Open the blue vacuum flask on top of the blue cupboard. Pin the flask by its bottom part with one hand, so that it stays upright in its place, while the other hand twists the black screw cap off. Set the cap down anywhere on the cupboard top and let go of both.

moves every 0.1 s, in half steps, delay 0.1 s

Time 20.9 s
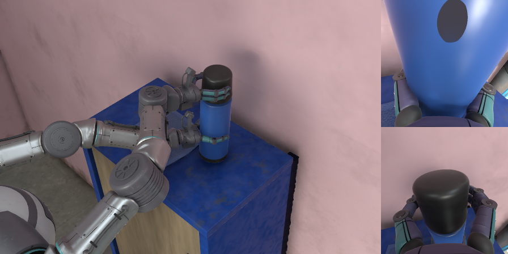C541 R497670480573514567566506426066t500458596i508536597m492536597e463664396 L499707483593511536536500407062t500537596i508464597m492464596e407686455

R506502494505422499500t500537495i500473497m500473497
R505504496504420498500t500530498i500478498m500478498
R505504496504424498500t500524500i500483500m500483500
R506502497505432499500t500518501i500487500m500487500
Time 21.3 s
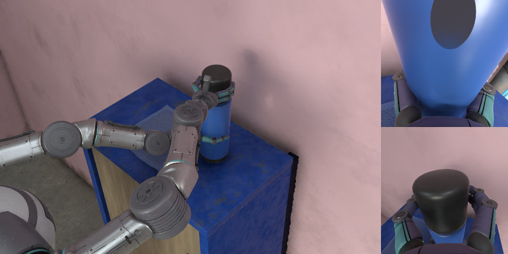C541 R497670480526510596596507473067t500458596i508537597m492537597e469664386 L498707483593510536536500407062t500537596i508464597m492464596e407686455

R505500499504446500500t500509501i500493500m500494500
R502500497503462499500t500501500i500499500m500499500
R500500496500480500500t500499500i500500501m500500501
Ri500500501m500500501
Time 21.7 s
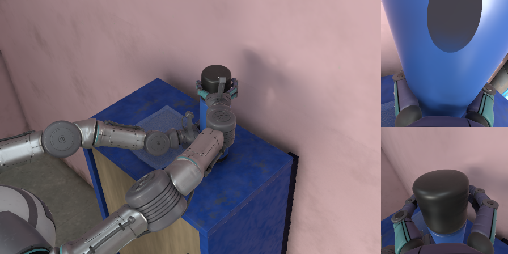C541 R497670480498508600600507502071t500456595i508538597m492538597e467665391 L499707483593510536536500407062t500537596i508464597m492464596e407686455

R501500498500506500500i500501500m500501500
R498500499500518500500t500499500
R497500501499536502500t500496500i500505500m500505500 Lt500460491i500533498m500539492
R495502501496554502500i500506500m500506500
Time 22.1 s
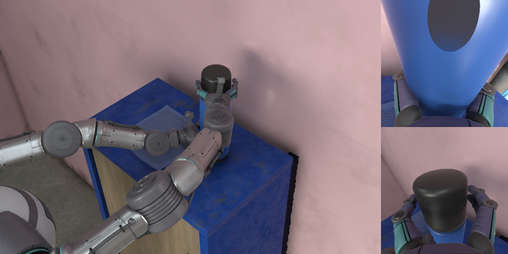C541 R498670480512508599599508487075t500453595i508540597m492540597e468663387 L499707483593510535536500407062t500537596i508464597m492464596e407686455

R493500500492568502500t500500501i500504500m500504500e512520491
R496498500492584502500t500502501
R496494502495592501500t500507501i500498500m500498500
R495496504495590501500t500507500i500496500m500496500
